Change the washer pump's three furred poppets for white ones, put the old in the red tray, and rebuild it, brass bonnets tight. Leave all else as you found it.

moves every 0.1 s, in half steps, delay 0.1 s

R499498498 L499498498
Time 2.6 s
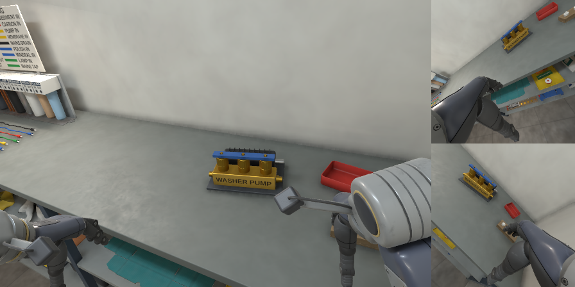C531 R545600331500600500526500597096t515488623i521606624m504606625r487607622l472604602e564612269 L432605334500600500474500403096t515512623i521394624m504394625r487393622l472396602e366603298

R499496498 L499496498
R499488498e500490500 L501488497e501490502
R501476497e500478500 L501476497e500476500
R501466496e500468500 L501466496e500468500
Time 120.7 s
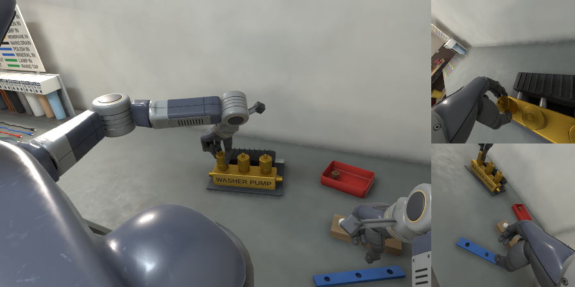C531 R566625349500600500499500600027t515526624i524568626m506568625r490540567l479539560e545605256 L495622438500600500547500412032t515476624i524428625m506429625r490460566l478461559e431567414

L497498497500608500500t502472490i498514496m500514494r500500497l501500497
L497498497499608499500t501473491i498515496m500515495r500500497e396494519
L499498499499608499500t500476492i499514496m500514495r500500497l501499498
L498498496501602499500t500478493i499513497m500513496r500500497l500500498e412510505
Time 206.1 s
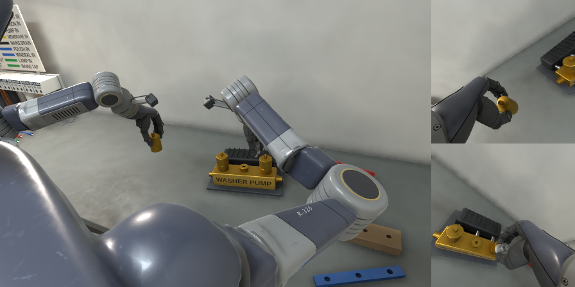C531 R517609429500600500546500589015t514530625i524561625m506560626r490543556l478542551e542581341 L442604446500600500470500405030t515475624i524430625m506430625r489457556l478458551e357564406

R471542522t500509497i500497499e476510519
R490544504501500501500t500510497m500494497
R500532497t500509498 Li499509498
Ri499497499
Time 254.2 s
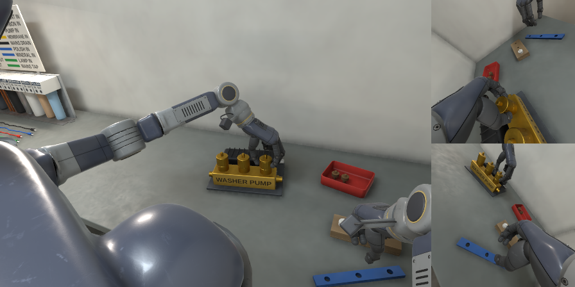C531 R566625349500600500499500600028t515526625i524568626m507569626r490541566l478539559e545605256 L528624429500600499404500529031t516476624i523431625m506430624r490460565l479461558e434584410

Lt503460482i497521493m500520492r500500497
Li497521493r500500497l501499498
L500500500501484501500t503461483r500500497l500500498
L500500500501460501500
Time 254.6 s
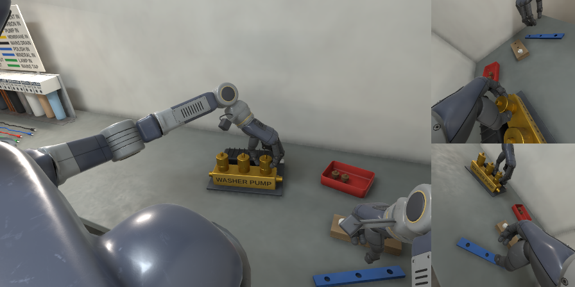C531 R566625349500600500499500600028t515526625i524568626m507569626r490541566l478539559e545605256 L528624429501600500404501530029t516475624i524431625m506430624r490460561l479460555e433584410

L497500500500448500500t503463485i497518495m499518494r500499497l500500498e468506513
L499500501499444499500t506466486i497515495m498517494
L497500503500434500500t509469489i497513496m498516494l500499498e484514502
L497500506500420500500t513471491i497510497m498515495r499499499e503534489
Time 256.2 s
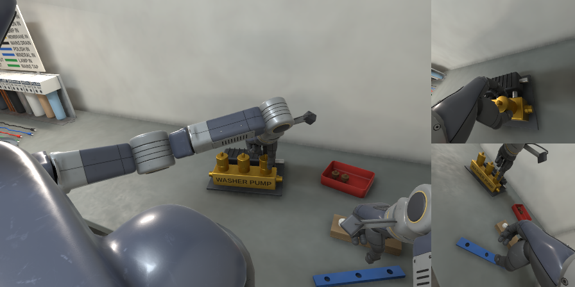C531 R566625349500600500499500600028t515526625i524568626m507569626r490541566l478539559e545605256 L528624430500600500521500402029t518475624i524431625m507431625r490457556l478458551e456585393

Lt500487497i499507499m500506498
Lt500501500i500499500m501500500
L493500499500498500500t500502500i500498500m501498500
L496502499500500500500t500503500i500498500m500497500
L497500500500530500500t499503500i500497500m500496500e471512525
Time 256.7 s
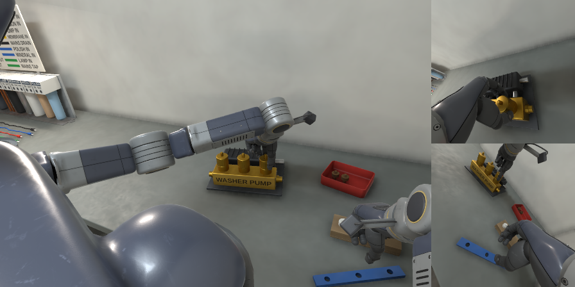C531 R566625349500600500499500600028t515526625i524568626m507569626r490541566l478539559e545605256 L528624429500600500522500402033t519477624i524429626m507429625r490457556l478458551e456585392

L497496500499568499500t498507500i500494500m500495500r500502504l501502502
L494496500499586499500t498505500m500497500r500501503l500501503
L494496500501590499500t498502500i500499500m499500500r500502506l501502505
L497496497501590499500m499501500r500500504l500501504e430522538
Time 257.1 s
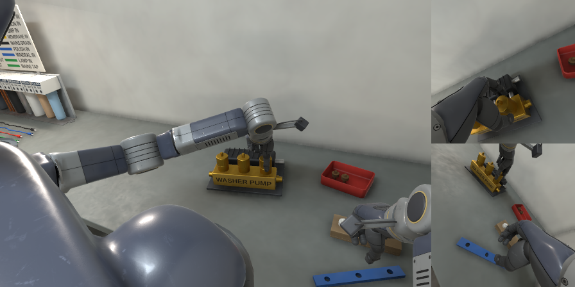C531 R566625349500600500499500600028t515526625i524568626m507569626r490541566l478539559e545605256 L528624430500600500480500402045t517483624i524423626m507424625r490458559l478459553e445590401

L497496497500590500500t499499500r500500504
L499496499500590500500r500500502l500500502
L497496500499590499500r500500502
L497496500499590499500t499500500l500500502
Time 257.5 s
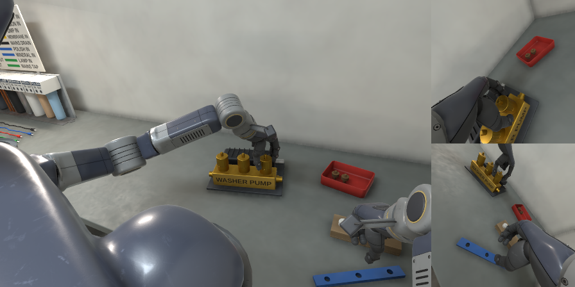C531 R566625349500600500499500600028t515526625i524568626m507569626r490541566l478539559e545605256 L528624429499600500421500438043t516482624i524424626m506424625r490459563l478460557e432595408

L497496500500590500500t499498500i499503500m500502500r500501502l501501502
L496496502500590500500t500495500i499506500m500504500
L497498500500588500500t500495500i500506500m500504500
L499498499500562497500t500496500i500505500m500504500
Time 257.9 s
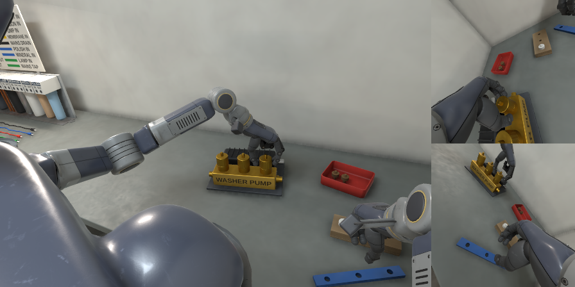C531 R566625349500600500500500600028t515526625i524568626m507569626r490541566l478539559e545605256 L528623430499600500400499502039t515480624i523427626m506427625r490460566l479461560e432592409

Lt500496500i500501500m500499500
L496498499500474500500t500490498i499505499m500503499r500500499l500499499
L496500499500432500500t501478494i499511497m500509497r500500497l500500498e470542499
L497498497500412500500t503472491i498515496m500513496l501500497e485562478
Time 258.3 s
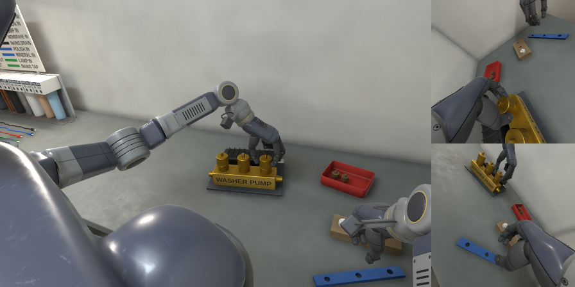C531 R566625349500600500499500600028t515526625i524568626m507569626r490541566l478539559e545605256 L528623429500600500402500520033t515477624i524430626m506429625r490460566l479461560e434590408

L499498499500402500500t503476493i498514496r500500497l501500497e513564460
L497498500500396500500t503478494r500500497
L497498500501394501500t503480495i499513497m499511497r500500497l500500497
L496498499501392501500t503482495i499511497m499510497r500500497
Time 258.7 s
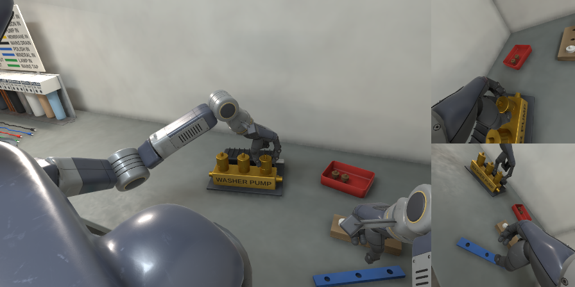C531 R566625349500600500500500600028t515526625i524568626m507569626r490541566l478539559e545605256 L528623429500600499413500450030t514475624i524431625m507430625r490460562l479461556e434602402

L496498499500390500500t503484496i499509498m500508498r500500497l500499498
L496498499500392500500t503487497m500507498r500499497l500499498
L496498499500398503500t502488497i498508498
L496498499500410503500t501491498i499506499m500505499
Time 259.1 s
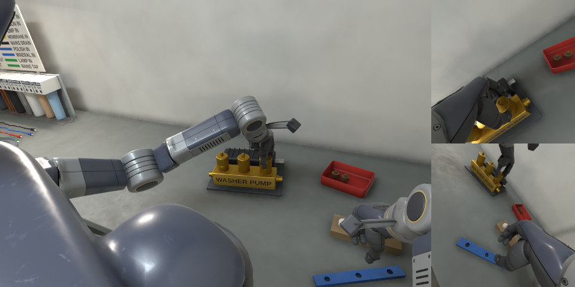C531 R566625349500600500499500600028t515526625i524568626m507569626r490541566l478539559e545605256 L528623429501600500478500402030t515476624i525431626m506429625r491460558l479460553e447598395

L494498497500446500500t500497500i500502500m500502500r500500501
L494498497500488500500t499500500i500499500m500499500r500501501l500500501
L494498500500536500500t500502500i500498500m500498500
L494500500500576500500t500503500i500497500m500497500
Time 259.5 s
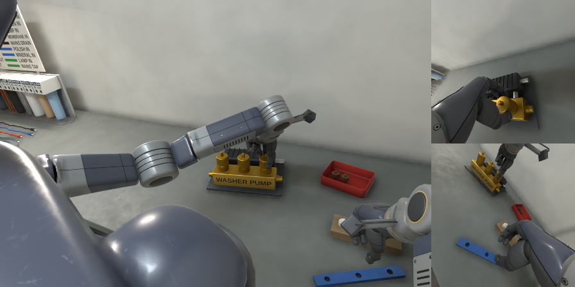C531 R566625349500600500499500600028t515526625i524568626m507569626r490541566l478539559e545605256 L528623429500600500520500402033t515477625i525430626m507428626r491460558l479460553e457590388

L494500500500596500500t500504500i500496500m500496500e425550547
L497498497500604500500t500504500i499496500r500500502l500500502
L499498499499608499500m500499500r499499505
L499498499499610499500
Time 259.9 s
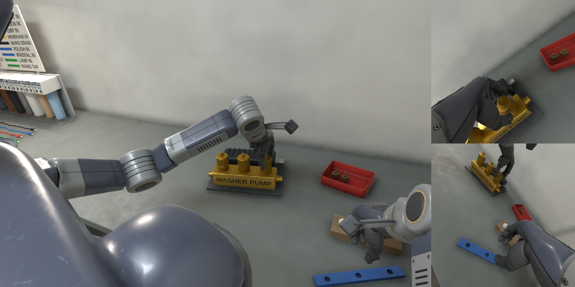C531 R565625349500600500499500600028t515526625i524568626m507569626r490541566l478539559e545605256 L528623429499600500454500411041t515481624i524425626m507424625r491460559l478460554e442601397

L497498500499606499500i500500499r500500504l500500502
L497498500499600499500r500500502
L497498500499598499500t500494500i500506500m500505500r500500503l501501504e498462523
L499498499500600497500t500495500i500504500r500500502
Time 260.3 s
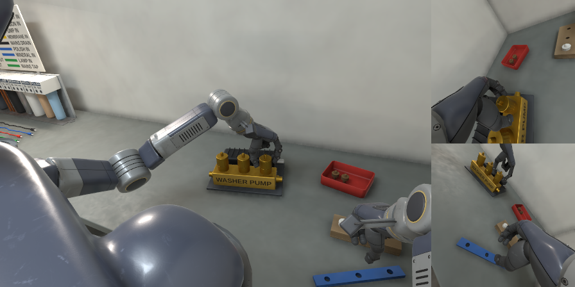C531 R566625349500600500500500600028t515526625i524568626m507569626r490541566l478539559e545605256 L528623429499600500404499472043t515482624i524425625m507424625r490460564l478460556e434602402

L499496501500584497500t500495500i500505500m500505500
L499496499499544499500t500499500i500501500m500501500
L497498497500498500500t501488497i499506499m500506498r500500498l500500499
L496498496500446500500t501476493i498511497m499511496r500500497l500500497e490554479
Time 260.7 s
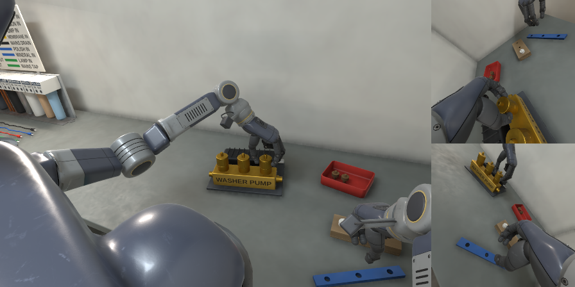C531 R566625349500600500500500600028t515526625i524568626m507569626r490541566l478539559e545605256 L528623429500600500404500529034t516478625i524430625m507429626r490460566l479461559e439592404

L496498499500410500500t502475493i499511497m499512496r500500497l501500497e491576463
L496496502501396499500t503474492i499513497m499514495r500500497l501499497
L497496500501394499500t503476493i499512497r500500497
L497498500500394500500t503478494m500513496r500500497l500500498
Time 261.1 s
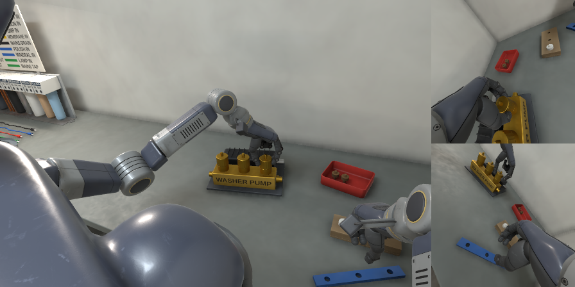C531 R566625349500600500500500600028t515526625i524568626m507569626r490541566l478539559e545605256 L528623429500600500404500472030t515475624i524431625m506429625r490460563l479461556e437605399

L497498500500392500500t503481494i498510497m500512496r500500497l500500498
L497498500500390500500t503484496i498509498m500510497l500500498
L496498499500392500500t502486496i498507498m500508497r500499497l500499498
L496498499500398500500t501487497m500508498
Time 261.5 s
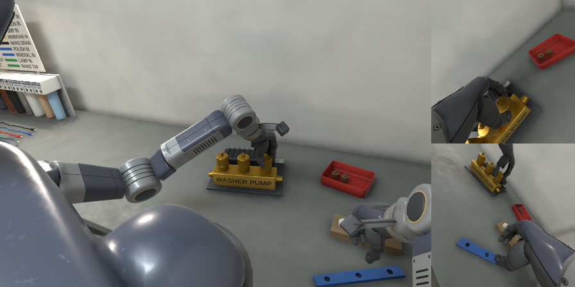C531 R566625349500600500500500600028t515526625i524568626m507569626r490541566l478539559e545605256 L528623429500600500455500411030t515475624i524431625m506430625r490460559l479460553e445604393

L496498499501406501500t501489498i499506499m500507498
L494498497501438501500t500495499i500503499m500503499r500500501
L494498497500478500500t500500499i500499500m500499500r500501501l500501501
L494498500499526499500t500502500i500498500m500498500
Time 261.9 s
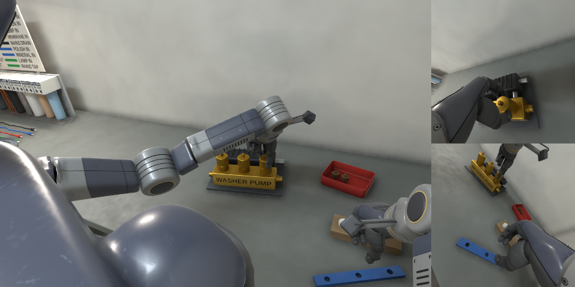C531 R566625349500600500499500600028t515526625i524568626m507569626r490541566l478539559e545605256 L528623429500600501519501402031t516476624i524430625m506429625r490459558l479459552e458593385

L494498500499568499500t500503500i500498500m500497500e447546538
L494498500500586500500t500504500i500497500m500496500
L496500499500590500500t499505500i500496500m500497500r500500502l500500502
L499500499500592500500t499503500l500500503
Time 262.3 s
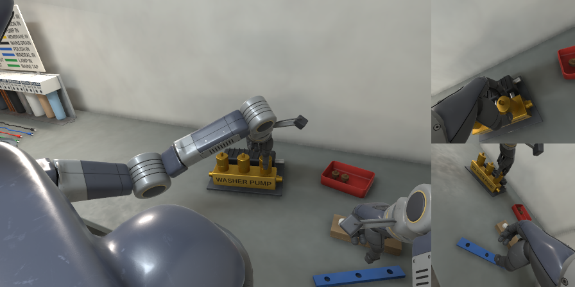C531 R565625349500600500499500600028t515526625i524568626m507569626r490541566l478539559e545605256 L528623429500600500479500402038t516479624i524427625m506425626r490460558l478460553e449601391

L499498499500592500500r500499504
L499498499499590499500i499500500r500500504
L497498500499590499500r500500504l500500502
L496498502499590499500
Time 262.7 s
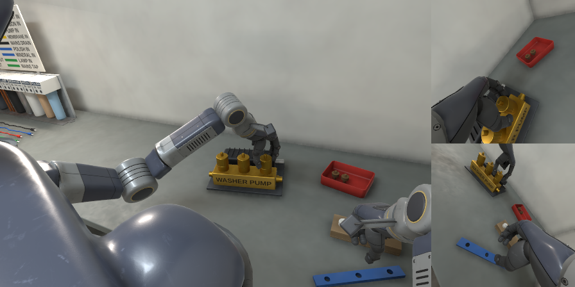C531 R566625349500600500500500600028t515526625i524568626m507569626r490541566l478539559e545605256 L528623429499600500421500439043t515482624i524424625m506424626r490460563l478460556e439606396

L496498502499590499500t500498500i500502500m500503500r500500502l501500503
L497498500501590499500t500495500i500505500m500506500
L497498500501588499500
L497496497500560497500t500496500i500505500m500505500
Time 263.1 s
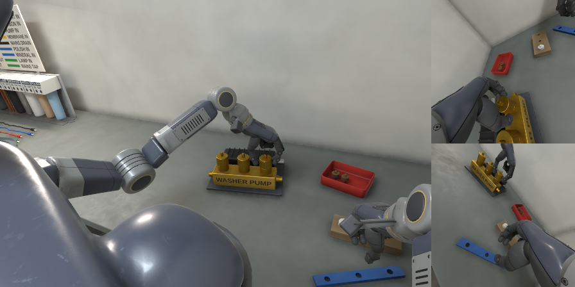C531 R566625349500600500500500600028t515526625i524568626m507569626r490541566l478539559e545605256 L528623429499600500400499503039t515480624i524427625m506427626r491460566l479461559e438600400

Lt500497500i501500500m500501499
L497498497500504500500i500501500m500502499
Lt501484496i499508498m500509497r499500498l500500499
Lt503472491i498514496m500515495r500500497l500500497
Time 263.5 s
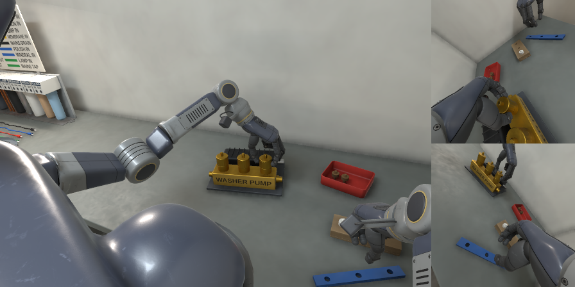C531 R566625349500600500499500600028t515526625i524568626m507569626r490541566l478539559e545605256 L528623429500600500405500530034t515478624i524429625m506429625r491460566l479461559e442595401

L496500499500496500500t503472491m500515495r500500497
L497500497500464500500t502481495i499508498m500510496r500500497l501500498
L496500499501424501500t501486497i499506499m500508498r500500497l501499498e480558481
L496500499500400500500t502485496m500508497r500500497l501499498
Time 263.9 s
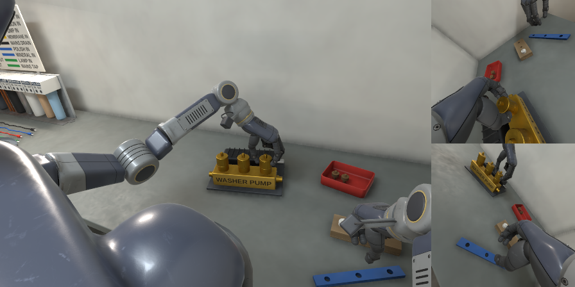C531 R566625349500600500499500600028t515526625i524568626m507569626r490541566l478539559e545605256 L528623429500600500402500518030t515476624i524432625m506431625r490460562l479460556e440597401

L496500499500392500500m500509497r500500497l500500498
L496500499500392500500t502484496i499507498m500510497r500500497l500500498
L497500500500392500500
L496500499500390500500t502485496r500499498l500499498
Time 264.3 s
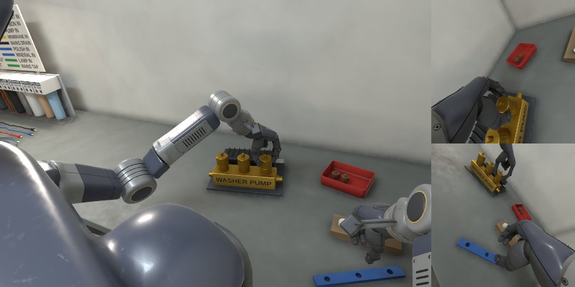C531 R566625349500600500500500600028t515526625i524568626m507569626r490541566l478539559e545605256 L528623429500600500417500444030t515475624i524431625m506430625r490460559l479460553e439607395

L496500499500390503500
L496500499500394503500t502484496i498508498m499511496r499499499
L496500499501400501500t502483495r499499499l500499499
L496498499501422501500t501490498i499505499m500506498r500499500
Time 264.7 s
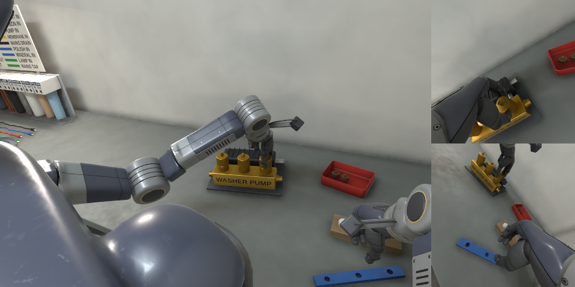C531 R566625349500600500500500600028t515526625i524568626m507569626r490541566l478539559e545605256 L528623429501600500485500401030t515475624i524431625m506430625r490459557l479459552e452601388

L493498499499460501500t500499500i501500500m501500500r501500500l500501500
L493498499499506501500t500501500i501498500m501498500l500501501
L494500500500552500500t500502500i500497500m500497500
L494500500500582500500t499503500i500497500m500497500e438558535
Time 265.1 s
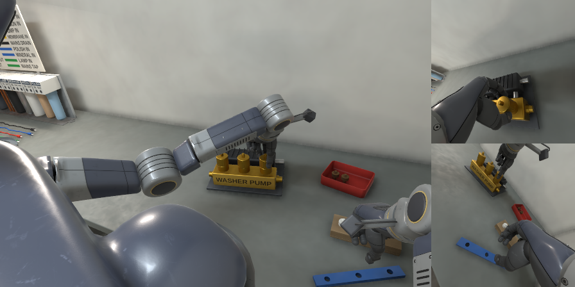C531 R566625349500600500499500600028t515526625i524568626m507569626r490541566l478539559e545605256 L528622429500600500516500401033t515477624i525429625m506428625r491459557l478459551e458594384

L496498499500598500500t500503500i500497500m500497500
L499498499500606500500t500503500r500501501
L497498500501608499500i499499500r499501504l501501503
L497498500500608497500i499499500m500499500l500501503
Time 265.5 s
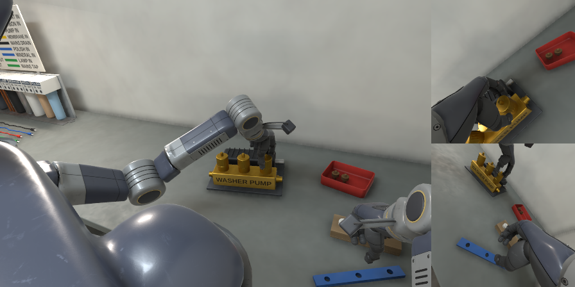C531 R566625349500600500499500600028t515526625i524568626m507569626r490541566l478539559e545605256 L528623429499600500448499415040t515480624i525426625m506425625r491459557l478459552e445606392

L497498500499608499500t500501500r499499505
L497496500499608499500t500496500i500503500m500504500r500500506l500501505
L497496500499606499500i500504500m500505500l501501505
L497496500499598499500t500496500i500504500m500505500
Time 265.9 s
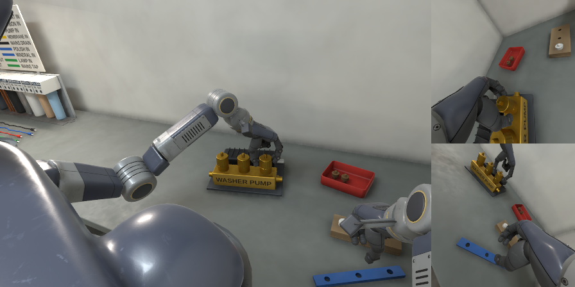C531 R566625349500600500500500600028t515526625i524568626m507569626r490541566l478539559e545605256 L528623429499600500400499491038t515479624i524427625m506426625r490460565l478461557e440602399

L499496499500564497500t500497500i500504500m500499500
L497498497500520497500t500500501i500499500m500501500
L496498499500466500500t501487497i499505499m500507498r500500499l500500499
L496498499500424500500t503472491i498512497m499515495r500500497l500500497
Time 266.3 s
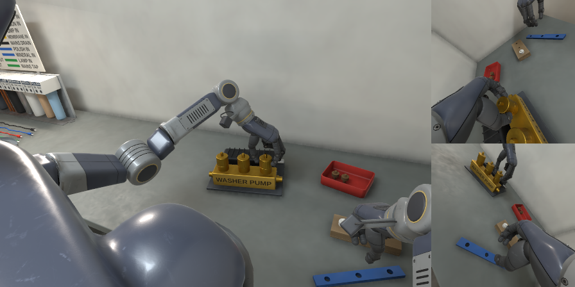C531 R566625349500600500499500600028t515526625i524568626m507569626r490541566l478539559e545605256 L528623429500600500404500528035t515478624i524429625m506428625r490460566l479461560e442596400

L496498499500404500500t504465486i498517495m499517493l501500497
L499498499500398500500t504470489i498516496m499516494r500500497l501499497
L499498499500394500500t503473491r500500497l501499497e510516481
L499498499500392500500t503475491i498515496m500515495r500500497
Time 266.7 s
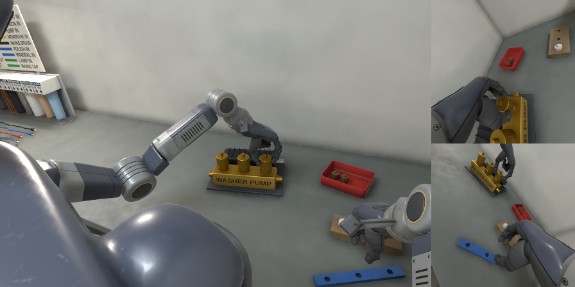C531 R566625349500600500500500600028t515526625i524568626m507569626r490541566l478539559e545605256 L528623429500600500407500463029t515474624i524430625m506430625r490460563l479461556e438607396

L497498500500392500500t502478493i498513497m501513496r500500497l500500498
L497498500500392500500t502481495i499510498m501511497r500499497l500500498
L497498500500394500500t502483496i499509498m500510497l500500498
L497500500500400500500t502485496m500509497r500499498l500499498
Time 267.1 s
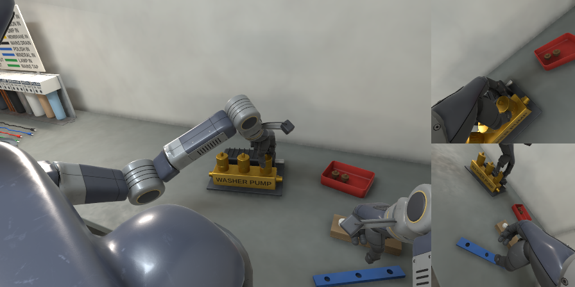C531 R566625349500600500500500600028t515526625i524568626m507569626r490541566l478539559e545605256 L528622429500600500464500407030t515475624i524430625m506430625r490460559l479460553e447604391

L496498499500420500500t501491498i499504499m500505499r500500499l500500499
L496498499500458500500t500498500i500501500m500501500r500500501l500500501
L496498499500502500500t500501500i500499500m500499500
L494500500500548500500t500502500i500497500m500497500r500500501
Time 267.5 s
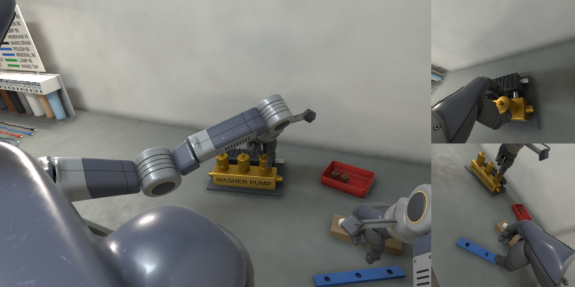C531 R566625349500600500499500600028t515526625i524568626m507569626r490541566l478539559e545605256 L528622429500600500521500402032t515476624i525430625m507429625r491459558l479460552e459593384

L494500500500580500500t500503500i500496500m500496500e441556535
L496498499500596500500t500505500i500495500m500495500r500501501l500500501
L499498499499604499500t500505500i499498500m500498500r500500502l500500502
L499498499499608499500t500503500r500500502
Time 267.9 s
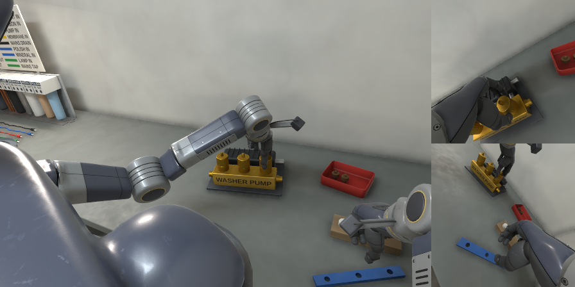C531 R566625349500600500499500600028t515526625i524568626m507569626r490541566l478539559e545605256 L528622429499600500468500405040t515480624i525425625m507425626r491460559l478460553e448603390

L497498500500608497500r500500502l500500502
L497498500500608497500r500500502
L497498500499608499500t500496500i500503500m500504500r499500505l501501505
L497496500500606500500t500495500i500505500m500505500
